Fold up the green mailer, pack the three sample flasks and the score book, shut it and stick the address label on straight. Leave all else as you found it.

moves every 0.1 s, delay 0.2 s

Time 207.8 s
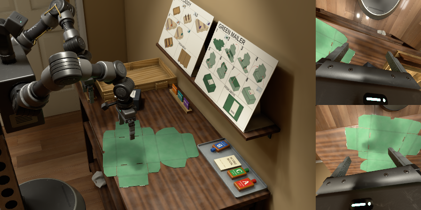C533 R467746572500600500456500590110e420650536 L411757659500600500456500590110e381656707

hold
R500499500 L500499500
R500495500e500495500 L500495500e500495500
R500490500e500490500 L500490500e500490500
R499485500e500485500 L499485500e500485500
R499481500e500482500 L499481500e500482500
R499477500e499478500 L500477500e499478500
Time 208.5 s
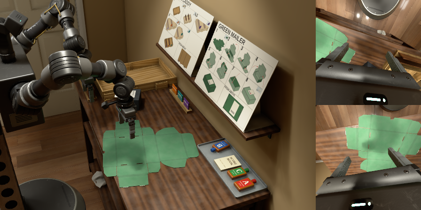C533 R467743571500600500456500590110e420646536 L411753659500600500456500590110e381653707

R500473501e498476501 L500473500e498475500
R500474501e498476501 L500474501e498476501
R500476500e499478500 L500477501e499478501
R500478500e500479500 L500479500e500479500
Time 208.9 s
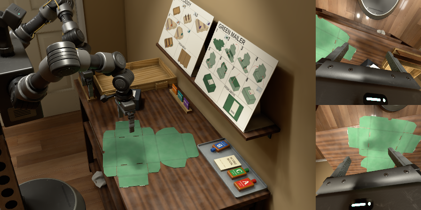C533 R467734572500600500456500590110e419637536 L411744659500600500456500590110e380643707

R500480500e501480500 L500481500e501480500
R500480500e501479500 L500480500e500479500
R500480500e501479500 L499480500e501479500
R500478500e500478500 L499478500e500478500
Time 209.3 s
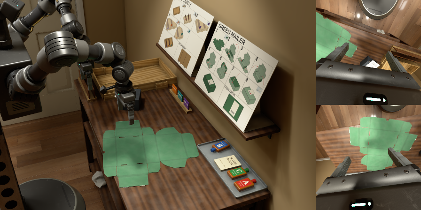C533 R467725572500600500456500590110e420628536 L411735659500600500456500590110e380635707

R499479500e500478500 L499478500e500479500
R499477500e499478500 L500477500e499478500
R500478500e500479500 L500478500e500478500
R500479500e501479500 L500479500e500479500
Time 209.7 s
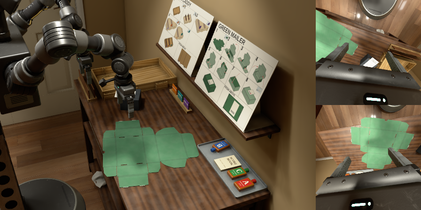C533 R467716572500600500456500590110e419619536 L411726659500600500456500590110e380626707

R500479500e501479500 L500479500e500479500
R500479500e500479500 L500480500e500479500
R500478501e500479500 L500479500e500479500
R499479501e500479500 L500479501e500479500
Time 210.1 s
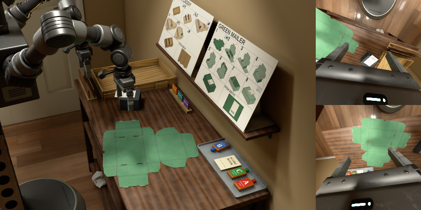C533 R467707571500600500456500590110e419611536 L411717659500600500456500590110e380617707

R499480500e500479500 L500479501e500479500
R500480500e501479500 L500479500e500479500
R500478500e500478500 L500478500e500478500
R500478500e500479500 L499479500e500479500
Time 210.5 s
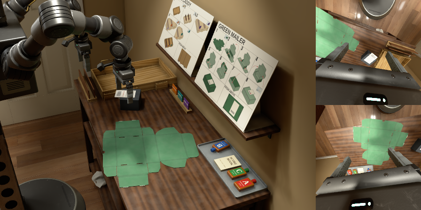C533 R466699572500600500456500590110e420602536 L411709659500600500456500590110e380608707

R500478500e500478500 L499478500e500479500
R500478500e500478500 L500478500e500478500
R499479500e500478500 L500479500e501479500
R500481500e502480499 L500482500e502480500
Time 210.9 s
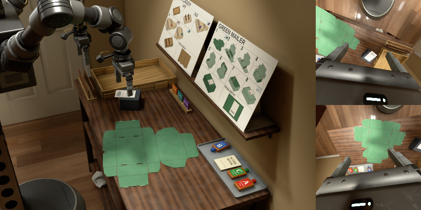C533 R467690572500600500456500590110e420593536 L411700659500600500456500590110e380599707

R500485500e503483499 L500486500e503483500
R500491500e502489500 L500491500e502489500
hold
hold
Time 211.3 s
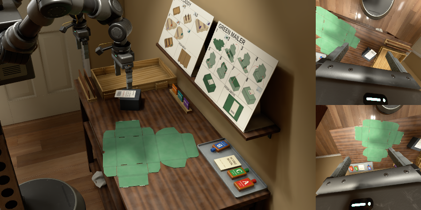C533 R467683571500600500456500590110e420586536 L411693659500600500456500590110e381593707

hold
hold
hold
hold
B500500503
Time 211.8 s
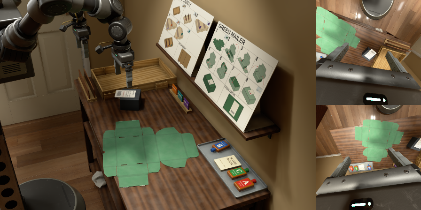C533 R467682571500600500456500590110e420586536 L411693659500600500456500590110e381592707

R500499501 B500500509
B500500517
B500500525
L499499503 B500500532
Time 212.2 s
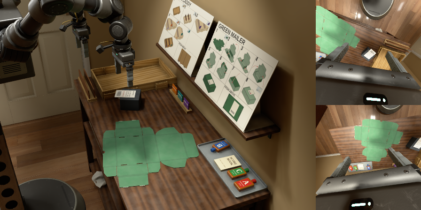C533 R468682575500600500454500589110e422586538 L410693661500600500454500589110e379592708

B500500538
R500499502 B500500544
B500500551
B500500557
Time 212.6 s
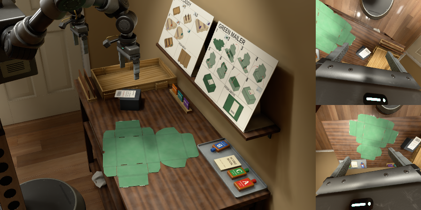C533 R473682592500600500445500583110e432586550 L406692671500600500445500583110e370592714

B500500562
L499500501 B500500566
B500500571
R499500501 B500500575
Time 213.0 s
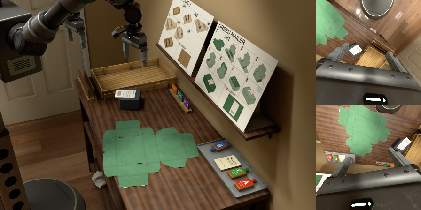C533 R477682620500600500431500572110e444586572 L397692686500600500431500572110e354592722

B500500578
R499499501 B500500580
B500500584
B500500585
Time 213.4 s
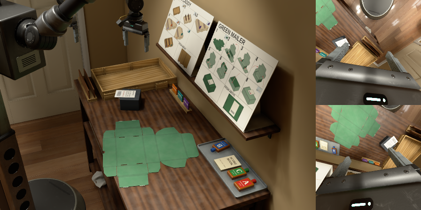C533 R475682657500600500416500554110e454586602 L382693702500600500416500554110e331592728

B500500587
B500500587
B500500587
B500500584
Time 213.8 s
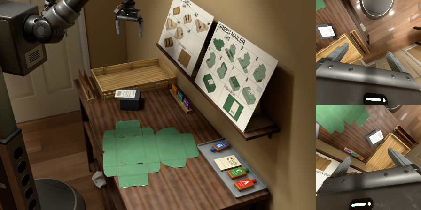C533 R462682696500600500405500531110e456586637 L361693716500600500405500531110e306592728

B500500583
B500500582
B500500577
B500500574
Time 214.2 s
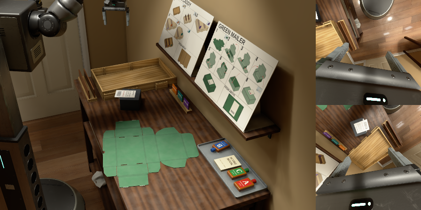C533 R441682729500600500400500507110e449586670 L338692723500600500400500507110e282592721

B500500571
R500500499 B500500566
B500500562
B500500556
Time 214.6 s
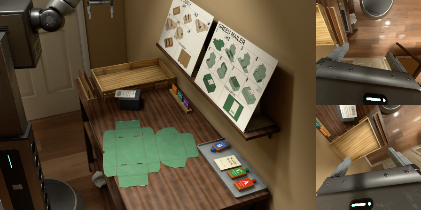C533 R415682754500600500401500483110e438586697 L315692725500600500401500483110e263592711

B500500550
B500500544
R501500499 B500500537
B500500530
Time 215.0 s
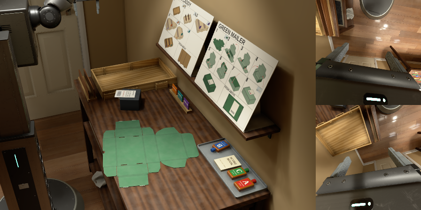C533 R397682766500600500404500471110e426586714 L303692724500600500404500471110e251592702

B500500523
R501499499 L501500500 B500500515
R502499499 L502500500 B500500508
B498500503
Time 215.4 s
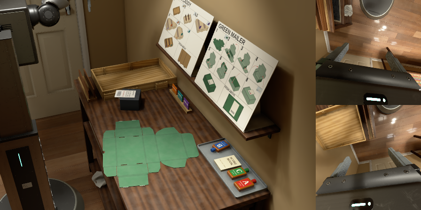C533 R388682771500600500407500464110e420586721 L296692722500600500407500464110e246592697

B491500500
B480500499
B470500500
B461500500
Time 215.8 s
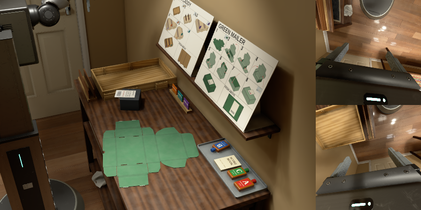C533 R388683769500600500407500464110e421586718 L297693720500600499407500463110e247592693

B453500500
B445500500
R500500499 B439500501
B434500501
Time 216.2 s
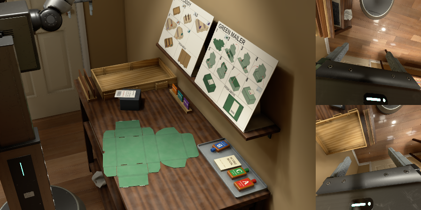C533 R397682746500600500407500464110e428586700 L305693698500600500407500463110e254592675

B432500500
B430500500
B431500501
B434500501
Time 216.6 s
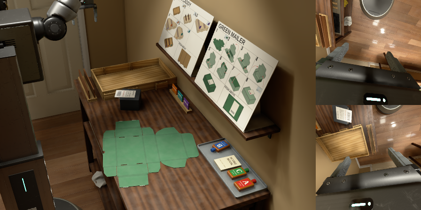C533 R406682722500600500407500463110e438586673 L315693674500600500407500463110e265592648

B437500500
B442500500
B449500500
B458500501
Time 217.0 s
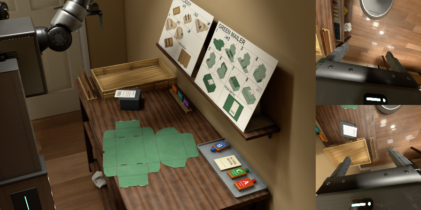C533 R417682695500600500407500463110e448586648 L326692646500600500407500463110e275592623

B466500500
B476500500
B487500500
B496500499
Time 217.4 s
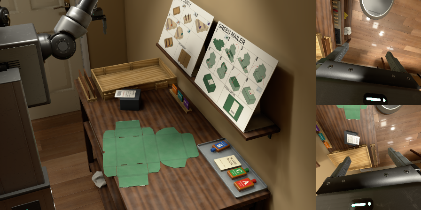C533 R422682682500600501407500463110e454586634 L331692633500600500407500463110e280592609

B500500495
B500500488
B500500480
R502499497 B500500473
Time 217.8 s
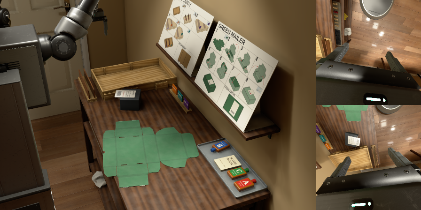C533 R423682682500600500407500465110e455586632 L331693634500600500407500464110e281592609

R503499497 B500500467
R502500499 B500500461
L500500501 B500500454
B501500449
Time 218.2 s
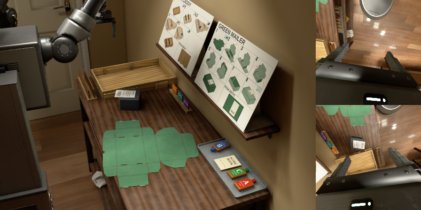C533 R439682672500600500403500475110e464586622 L343692635500600500403500475110e288592615

B501500443
R501500498 B500500438
B499500433
R501499498 B500500430
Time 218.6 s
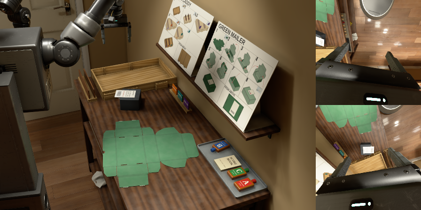C533 R461682656500600500400500492110e476586603 L359693637500600500400500492110e302592625

B500500425
R500499500 L500500500 B500500423
B500500419
R500500499 B500500417
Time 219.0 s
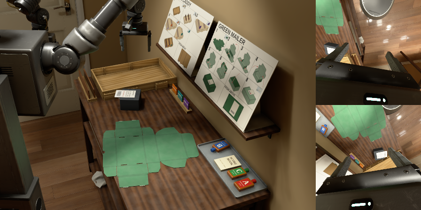C533 R482682633500600500401500512110e487586574 L378692633500600500401500512110e322592634

B500500415
B500500414
B500500412
B500500412
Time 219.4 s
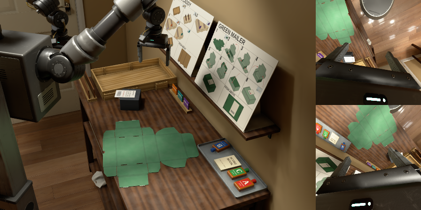C533 R501682598500600500407500536110e491586540 L401692625500600500407500536110e346592639

B500500413
B500500416
B500500417
B500500420
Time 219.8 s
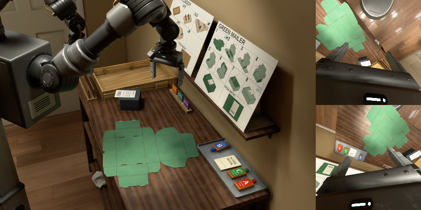C533 R511682559500600500419500559110e487586505 L421692610500600500419500559110e372592638

B500500421
B500500426
B500500429
B500500434
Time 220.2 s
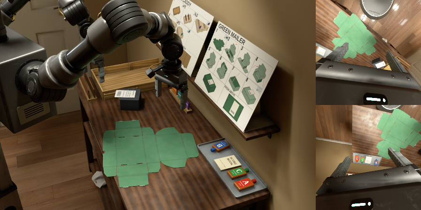C533 R511682522500600500435500576110e475586475 L435692592500600500435500576110e394592631

B500500437
B500500443
B500500448
B500500454
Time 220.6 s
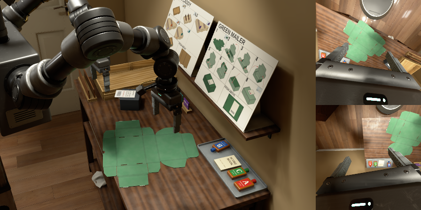C533 R504682490500600500452500587110e461586454 L444692575500600500451500587110e410592622

R500499502 B500500460
B500500466
B500500473
B500500480
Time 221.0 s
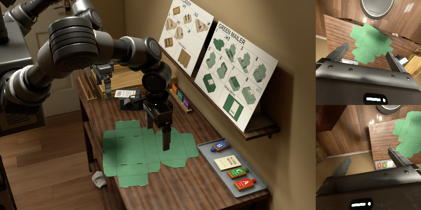C533 R498682474500600500462500592110e450586442 L447692564500600500462500592110e420592615

R500500501 B500500487
R500500502 L499500502
hold
hold
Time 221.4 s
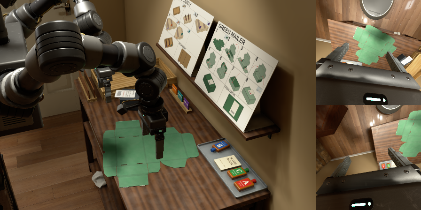C533 R496682469500600500465500594110e446586438 L448692561500600500465500594110e423592612

hold
hold
hold
hold
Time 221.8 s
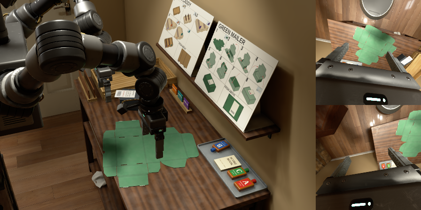C533 R496682470500600500465500594110e446586438 L448692562500600500465500594110e423592612

R500500500
R501500499501500499500
R501502497502501499500
R502503493504502498500
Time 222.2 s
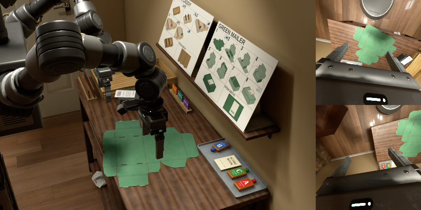C533 R496682469501600501465500594110e446586438 L448692562500600500465500594110e423592612

R503505490505502498500
R504506489506503497500
R504509488508503496500
R505511488509504496500
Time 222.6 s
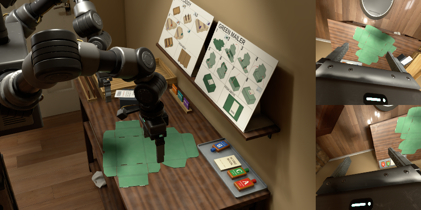C533 R497684465504600508468493595110e444590431 L448692562500600500465500594110e423592612

R505514488510504495500
R505517489511504495500
R505521491512504495500e488541464
R506525493513504495500e489548465
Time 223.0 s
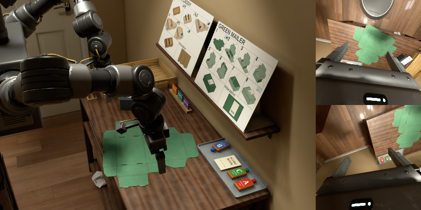C533 R499690461511597521472483594110e439601417 L448692562500600500465500594110e423592612

R506528498513504495500e490553468
R506531504514504495500
R506534510514504495500
R507541510512505495500e494566482
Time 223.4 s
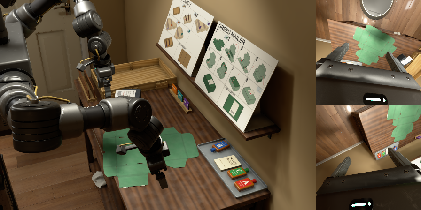C533 R502703460520589540476465590110e435622404 L448692562500600500465500594110e423592612

R507554506507509497500e497571487
R506566505503511500500e503574496
R503572511500510502500e506573505
R500573523499506503500e511573514
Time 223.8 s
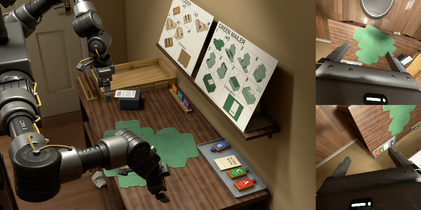C533 R504726463527585546485456589110e434650399 L448692562500600500465500594110e423592612

R496571535497504503500e514570522
R494566547496501502500e519565530
R492559556495497502500e522559537
R491552563494494501500e525553544
